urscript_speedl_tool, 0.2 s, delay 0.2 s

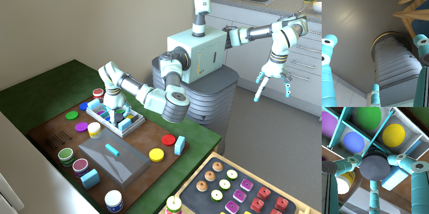R -213 704 793, -5 100 7, 81 8 -59, 53, tips 0 -35 146, 29 16 146, -32 16 146. L 449 601 832, 0 100 0, -77 0 -64, 142, tips 0 82 147, 71 -41 147, -71 -41 147. Base. Camera 1547, -1 63 77, 100 2 0

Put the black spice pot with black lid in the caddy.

speedl(in_tool([-0.004, 0.003, 0.002, 0.00, 0.00, 0.00]), a=5) # right
rq_move(156) # right
set_thumb([0.000, -0.051, 0.011]) # right
set_index([0.063, 0.032, 0.018]) # right
set_middle([-0.067, 0.036, 0.017]) # right
speedl(in_tool([0.000, 0.000, 0.000, 0.00, 0.00, 0.00]), a=5) # left
rq_move(0) # left
set_thumb([0.000, 0.000, 0.000]) # left
set_index([0.000, 0.000, 0.000]) # left
set_middle([0.000, 0.000, 0.000]) # left
set_base([0.000, 0.000, 0.00])
